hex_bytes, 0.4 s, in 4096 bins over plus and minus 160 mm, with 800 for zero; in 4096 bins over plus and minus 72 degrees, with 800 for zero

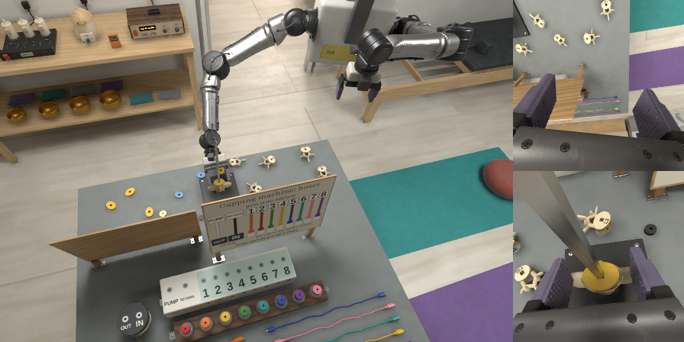R -97 1154 697, 25 51 -82, -96 0 -29, 69. L 351 698 754, 0 100 0, 100 0 -6, 94. Base. Camera 1258, 5 84 54, 100 -5 0

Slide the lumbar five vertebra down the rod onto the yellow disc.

77F76D53F8238027EC430800800800800800800000800800800
